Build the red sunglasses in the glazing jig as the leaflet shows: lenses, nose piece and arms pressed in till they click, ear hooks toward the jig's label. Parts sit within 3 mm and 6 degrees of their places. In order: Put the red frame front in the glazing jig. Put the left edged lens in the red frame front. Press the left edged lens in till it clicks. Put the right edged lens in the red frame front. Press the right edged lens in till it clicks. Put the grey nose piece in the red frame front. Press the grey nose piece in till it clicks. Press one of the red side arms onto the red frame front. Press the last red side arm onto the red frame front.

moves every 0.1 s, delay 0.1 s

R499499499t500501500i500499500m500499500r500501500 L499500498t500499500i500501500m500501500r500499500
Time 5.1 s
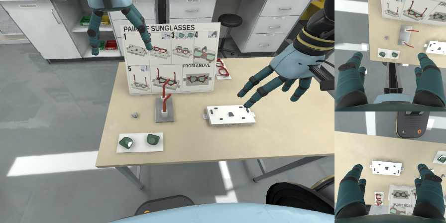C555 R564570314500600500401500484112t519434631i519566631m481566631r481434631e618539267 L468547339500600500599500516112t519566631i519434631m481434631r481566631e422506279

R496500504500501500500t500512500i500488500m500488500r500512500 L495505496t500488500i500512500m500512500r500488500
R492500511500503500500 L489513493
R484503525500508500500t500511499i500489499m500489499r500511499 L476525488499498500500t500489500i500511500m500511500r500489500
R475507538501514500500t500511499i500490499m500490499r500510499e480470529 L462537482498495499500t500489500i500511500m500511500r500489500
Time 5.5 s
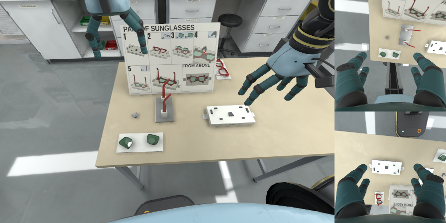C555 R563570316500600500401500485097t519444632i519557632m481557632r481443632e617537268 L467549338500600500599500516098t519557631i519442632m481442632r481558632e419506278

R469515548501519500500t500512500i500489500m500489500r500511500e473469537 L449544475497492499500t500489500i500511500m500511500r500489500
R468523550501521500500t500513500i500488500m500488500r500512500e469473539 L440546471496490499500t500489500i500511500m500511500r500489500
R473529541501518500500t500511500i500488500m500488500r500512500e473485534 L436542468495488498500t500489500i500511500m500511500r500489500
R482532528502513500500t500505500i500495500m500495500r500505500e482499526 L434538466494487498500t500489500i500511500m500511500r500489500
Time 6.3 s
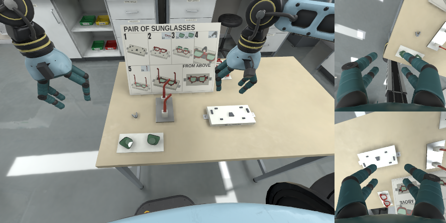C555 R550584339501600499401501517054t519466631i519536631m481536631r481464631e605526286 L426577318505599491591499542052t519534631i519465632m481465632r481534632e385517259

Rt500496500i500503500m500503500r500497500 L429530465492482497500t500498499i500503499m500503499r500497499e466546457
Rt500492501 L429532465492482496500t500490498i500516497m500516497r500484497
L434538467493482497500t500503500i500496500m500496500r500503500
L440544470494484497500r500504501
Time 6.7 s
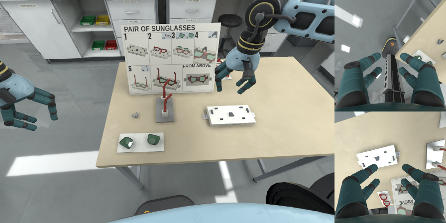C555 R550585339500600500401500517052t519465631i519534631m481534631r481466631e605527286 L403588306514598485580498560035t519526630i519475630m481475630r481525630e373533244

L454547476495488498500t500506501
L469545484r500504501e496521486
L484535491498497501500e498515494
L493521496
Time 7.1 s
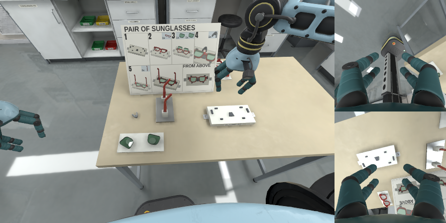C555 R550585339501600500401501517055t519464631i519535631m481535631r481465631e605527286 L388603299519596482571499570047t519532631i519468631m481468631r481531631e369543233

L498509498
hold
hold
hold
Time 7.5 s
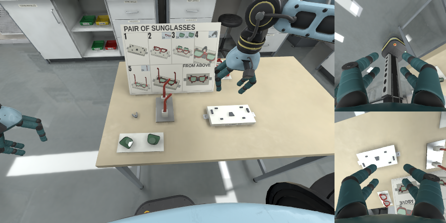C555 R550584339501600500401501517055t519464631i519535631m481535631r481465631e605527286 L386607299518597481571500570048t519532631i519468631m481468631r481532631e369545233

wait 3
R501499498
L501499498
hold
hold
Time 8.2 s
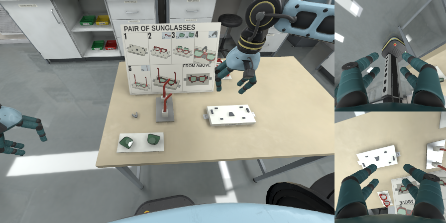C555 R550584339501600500401501517055t519464631i519535631m481535631r481465631e605527286 L387607298518597481571500570048t519532631i519468631m481468631r481532631e369545233

R501500499 L501499499
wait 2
B500498501
B501491504
B503482507
B505473511
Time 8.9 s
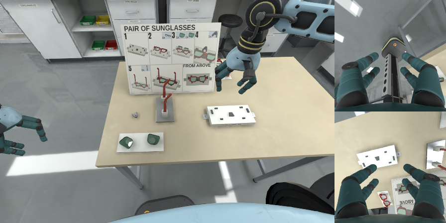C555 R550584339501600500401501517055t519464631i519535631m481535631r481465631e606527286 L387607299518597482571500570048t519532631i519468631m481468631r481532631e370546233

R505501500500500501500 B506464514
B507456517
R502500499 B509449520
B510444523
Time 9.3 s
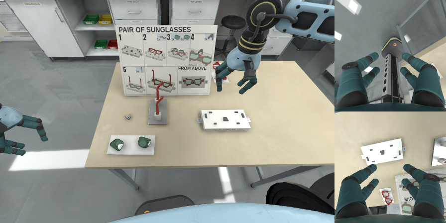C555 R550584339500600500401500517055t519464631i519535631m481535631r481465631e606527286 L387607299518597481571500570048t519532631i519468631m481468631r481532631e370545233

B511439525
B512435526
B512432527
B512430528
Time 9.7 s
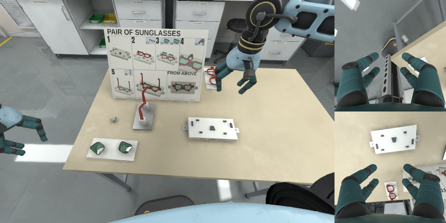C555 R550584339500600500401500517055t519464631i519535631m481535631r481465631e606527286 L387607299518597482571500570048t519532631i519468631m481468631r481532631e369546233

B513430529
B513431528
B512434527
B511437525
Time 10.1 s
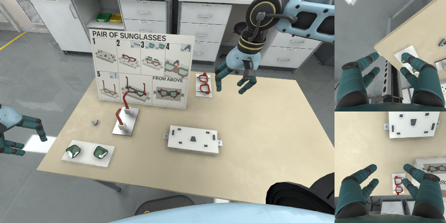C555 R550584339500600500401500517055t519464631i519535631m481535631r481465631e605527286 L387607299518597482571500570048t519532631i519468631m481468631r481532631e368546233

B510442523
B509447521
B508454519
B506462516
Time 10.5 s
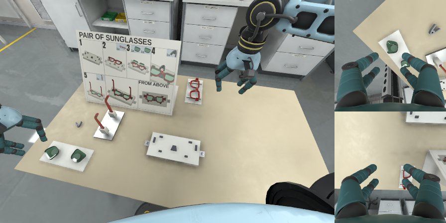C555 R550584339500600500401500517055t519464631i519535631m481535631r481465631e605527286 L386607298518597481571500570048t519532631i519468631m481468631r481532631e368546232

B505470512
B504479508
B502488505
hold
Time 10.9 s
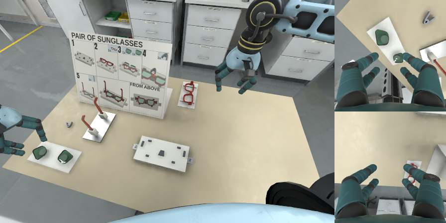C555 R549584339500600500401500517055t519464631i519535631m481535631r481465631e604527286 L386607298518597481571500570048t519532631i519468631m481468631r481532631e368546232

hold
hold
hold
hold
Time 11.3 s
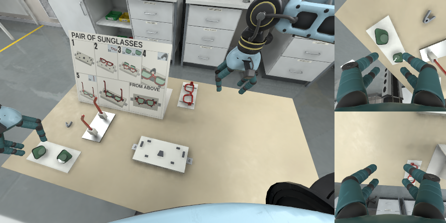C555 R550584339500600500401500517055t519464631i519535631m481535631r481465631e606527286 L387607298518597482571500570048t519532631i519468631m481468631r481532631e369546233

hold
hold
hold
R493497506
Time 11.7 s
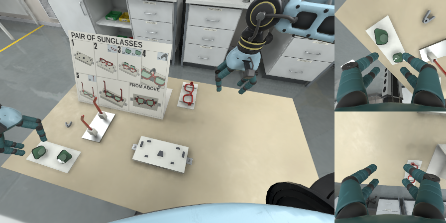C555 R550584339500600500401500517055t519464631i519535631m481535631r481465631e605527286 L387607298518597481571500570048t519532631i519468631m481468631r481532631e369546232

R485497516
R472504531
R460514544
R452526553
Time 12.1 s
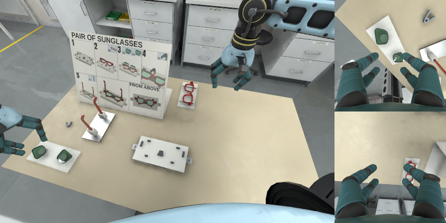C555 R545584344500600500401500517055t519464631i519535631m481535631r481465631e600525291 L387607299518597482571500570048t519532631i519468631m481468631r481532631e369546233

R449536555501499501500
R452544551
R458550544
R470550532
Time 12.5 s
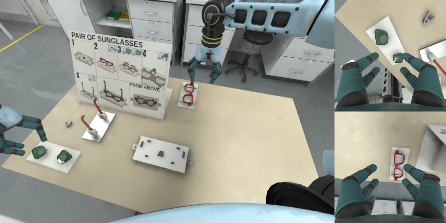C555 R529595362501600498401501516055t519464631i519535631m481535631r481465631e580528306 L387607298518597482571500570048t519532631i519468631m481468631r481532631e369546232

R481546520
R491536510
R497525504
R500515501
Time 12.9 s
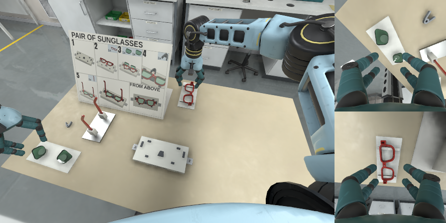C555 R521611371500600499401500516055t519464631i519535631m481535631r481465631e567538312 L387607298518597482571500570048t519532631i519468631m481468631r481532631e369546232

R501510499
R501506499501500500500
R501504499
hold
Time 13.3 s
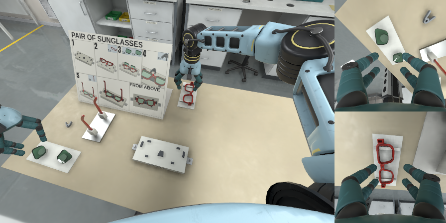C555 R520616372500600500401500516055t519464631i519535631m481535631r481465631e566540313 L387607298518597482571500570048t519532631i519468631m481468631r481532631e369546232

hold
hold
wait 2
R505504499
R508510498
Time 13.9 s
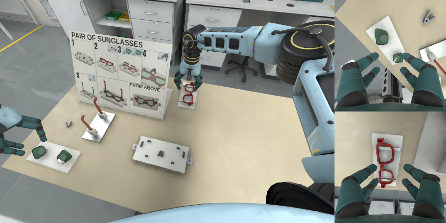C555 R520616372500600500401500516055t519464631i519535631m481535631r481465631e566540313 L387607298518597481571500570048t519532631i519468631m481468631r481532631e369546232

R511517497
R511521497500501500500
R508522498
R504519499t500505500i500495500m500495500r500505500
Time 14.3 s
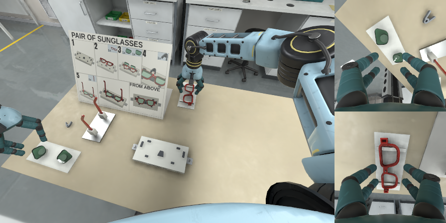C555 R523622371500600500401500516055t519464631i519535631m481535631r481465631e567542313 L387607298518597482571500570048t519532631i519468631m481468631r481532631e369546232

R501514499
R500507499t500505500i500495500m500495500r500505500
Rt500505500i500495500m500495500r500505500
Rt500505500i500495500m500495500r500505500
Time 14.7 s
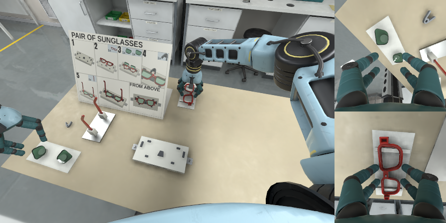C555 R524627371500600500401500517045t519469631i519531631m481531631r481469631e567545313 L387607298518597481571500570048t519532631i519468631m481468631r481532631e369546232

Rt500501500i500498500m500498500r500502500
Rt500502499i500496499m500496499r500504499
R501500499
hold
R501498499t500502500
R501495499
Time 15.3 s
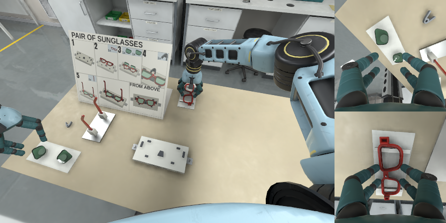C555 R524627371500600500401500517041t519471630i519529631m481529631r481471631e567545313 L387607298518597481571500570048t519532631i519468631m481468631r481532631e369546232

R502490499
R502485499
R501482498e500489499
R501481499
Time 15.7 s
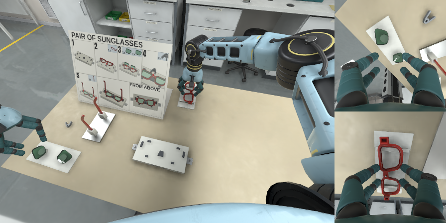C555 R524623371500600500401500517041t519471631i519529631m481529631r481471631e568544313 L387607298518597481571500570048t519532631i519468631m481468631r481532631e369546232

R501484499
R501487499
hold
R501496499
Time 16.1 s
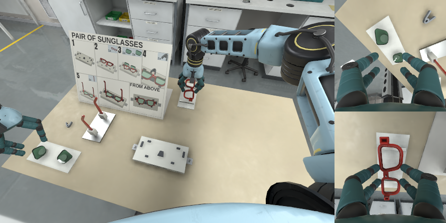C555 R524619371500600500401500517041t519471631i519529631m481529631r481471631e568540313 L387607298518597481571500570048t519532631i519468631m481468631r481532631e369546232

hold
hold
hold
R502493490500499500500
R502486480500497500500
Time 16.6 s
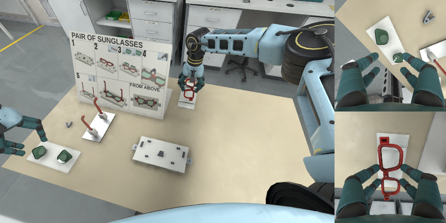C555 R524618371500600500401500517041t519471631i519529631m481529631r481471631e568540313 L387607298518597481571500570048t519532631i519468631m481468631r481532631e369546232

R501477463500491501500
R499472448500484501500
R496472437499477500500
R492475432499471500500
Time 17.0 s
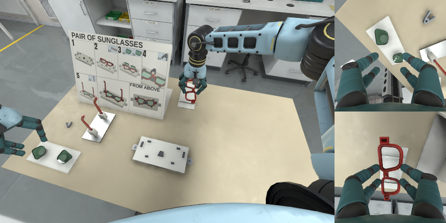C555 R523612361500600501400499508041t519471631i519529631m481529631r481471631e576534309 L387607298518597481571500570048t519532631i519468631m481468631r481532631e369546232

R487482431499467499500
R484487433499465500500e511487489
R481492434498464499500
R479496436498463499500
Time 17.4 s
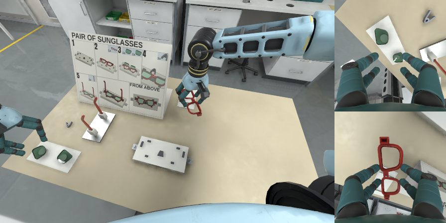C555 R519605339500600501404500472041t519471631i519529631m481529631r481471631e585528304 L387607298518597481571500570048t519532631i519468631m481468631r481532631e369546233

R476500438498462500500
R474504441499461500500
R471508443499461500500
R469512446499461500500
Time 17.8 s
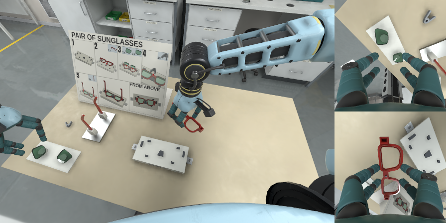C555 R511604318500600501425501434041t519471631i519529631m481529631r481471631e582525304 L387607298518597481571500570048t519532631i519468631m481468631r481532631e369546233

R465516451499462500500
R463519458499464500500e451504515
R463522470499473500500
R467523482499483501500
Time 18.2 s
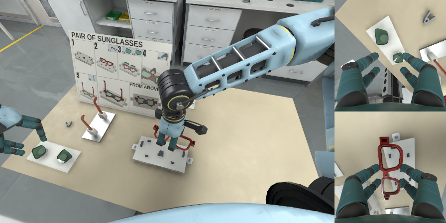C555 R499609301501600501462501408041t519471631i519529631m481529631r481471631e569525309 L387607298518597481571500570048t519532631i519468631m481468631r481532631e369546233

R477520492
R488516497
R496512499500499501500
R499509499
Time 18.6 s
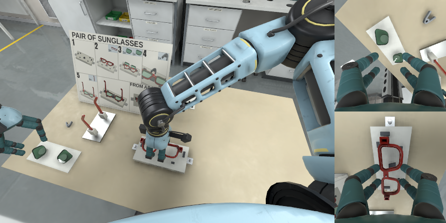C555 R490616297501600500476500403041t519471631i519529631m481529631r481471631e558528312 L387607298518597481571500570048t519532631i519468631m481468631r481532631e370546233

R500506499
R500504499
hold
hold
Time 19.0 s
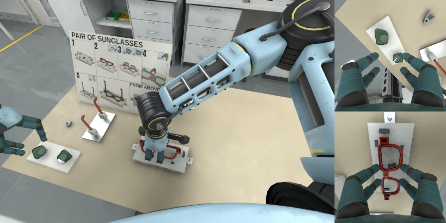C555 R490619297501600500476500403041t519471631i519529631m481529631r481471631e556530312 L387607298518597482571500570048t519532631i519468631m481468631r481532631e369546233

hold
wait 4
R503501500
R505503500
R506505500
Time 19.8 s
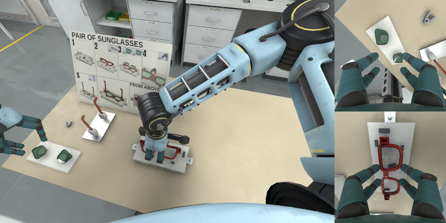C555 R490619297501600500476500403041t519471631i519529631m481529631r481471631e556530312 L387607298518597482571500570048t519532631i519468631m481468631r481532631e369546233

R506506499500501500500
R505508499
R504508499
R503508500
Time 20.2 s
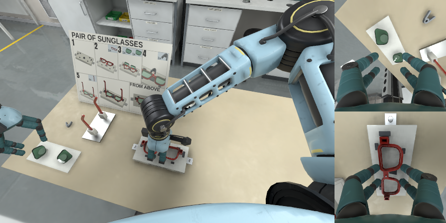C555 R491621297501600500475500403041t519471631i519529631m481529631r481471631e557531312 L387607298518597482571500570048t519532631i519468631m481468631r481532631e369546233

R502506499
R501504499
Ri500497500m500498500r500502500
Rt500501500i500499500m500499500r500501500
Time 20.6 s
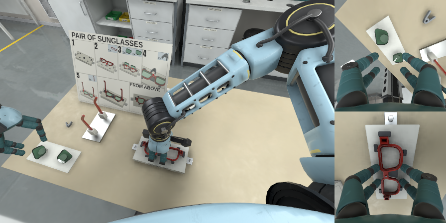C555 R492624297501600500475500403041t519471631i519529631m481529631r481471631e557532313 L387607298518597482571500570048t519532631i519468631m481468631r481532631e369546233

Rt500499500i500501500m500501500r500499500
Rt500497500i500503500m500503500r500497500
Rt500495500i500504500m500504500r500496500
Rr500496500
Ri500503500m500503500
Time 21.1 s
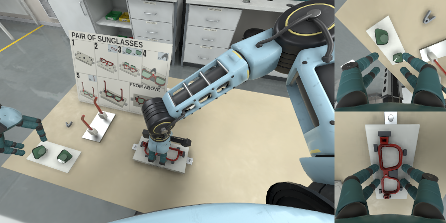C555 R492624297501600500475500403047t519468631i519531631m481531631r481469631e557532313 L387607298518597482571500570048t519532631i519468631m481468631r481532631e369546233

hold
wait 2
R502491500 L497499497
R504482504 L492499494
R513473520 L485501489500499500500
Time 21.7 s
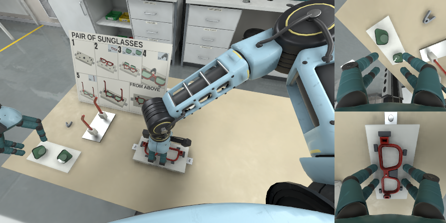C555 R492623297501600500475500403052t519466631i519534631m481534631r481466631e557532313 L387607298518597481571500570048t519532631i519468631m481468631r481532631e369546232

R523470538 L480504486
R532472555 L482508488
R538478564 L487512491
R540484569500500500500 L493513495
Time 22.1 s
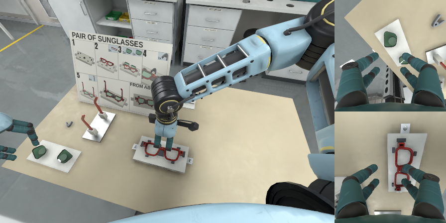C555 R498614308500600500475500403052t519466631i519534631m481534631r481466631e568529311 L381608295519597482570500571048t519532631i519468631m481468631r481532631e369548229

R541490571 L497513497
R540495569e519507495 L500511499
R539501566e513508497 L501509499
R533507554e504509501 L501505499
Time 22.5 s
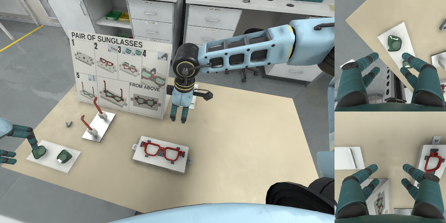C555 R511609332500600499475499403052t519466631i519534631m481534631r481466631e580531307 L378613294519597481570500571048t519532631i519468631m481468631r481532631e369549228

R525512541 L501503499
R515513524
R508510511
R503505503
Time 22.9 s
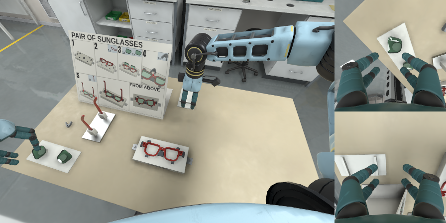C555 R520612348500600499475499403052t519466631i519534631m481534631r481466631e581534307 L378615294518597482570500571048t519532631i519468631m481468631r481532631e369549228

hold
hold
hold
L504504501
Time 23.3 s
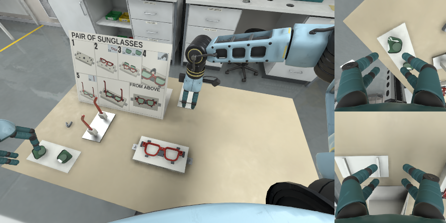C555 R521614349500600500475500403052t519466631i519534631m481534631r481466631e581535308 L378615294518597482570500571048t519532631i519468631m481468631r481532631e369549228

L506509502501500500500
L508516503
L507520504
L505521502
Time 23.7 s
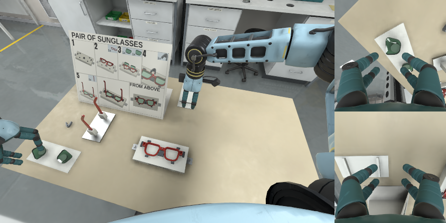C555 R520614349500600500475500403052t519466631i519534631m481534631r481466631e581535308 L380618294518597482570500571048t519532631i519468631m481468631r481532631e369549229

L503519501t500495500i500505500m500505500r500495500
L502513499
L501507499t500495500r500495500
Lt500495500i500504500m500504500r500495500
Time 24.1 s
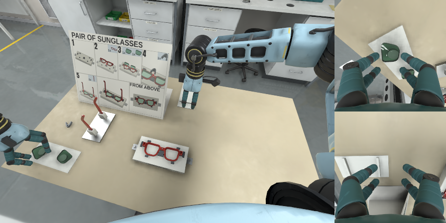C555 R520614349500600500475500403052t519466631i519534631m481534631r481466631e581535308 L381625295519597482570500571042t519529631i519471631m481471631r481529631e369549231

Lt500496500i500504500m500504500r500495500
Lt500499500i500501500m500501500r500499500
Lt500498499i500503499m500502499r500497499
hold
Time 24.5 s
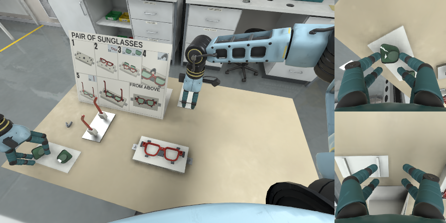C555 R520614349500600500475500403052t519466631i519534631m481534631r481466631e581535308 L381625295518597482570500571036t519525631i519473631m481474631r481524631e369549232

Lt500497499i500505499m500503499r500497499
L501497499
L501494499
L501489499m500501501
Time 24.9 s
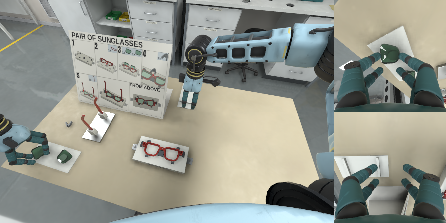C555 R520614349500600500475500403052t519466631i519534631m481534631r481466631e581535308 L381625295518597482570500571035t519525631i519473631m481477630r481522630e369549231

L501486499
L501482499
L501481499
L501483499
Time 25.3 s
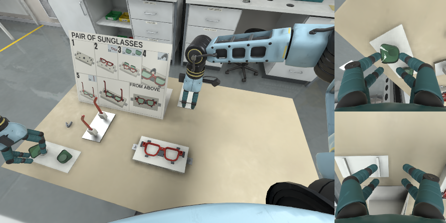C555 R520614349500600500475500403052t519466631i519534631m481534631r481466631e581535308 L381621295518597483570499571035t519525631i519473631m481477631r481521630e369549230

L502488499
L502493499
hold
hold
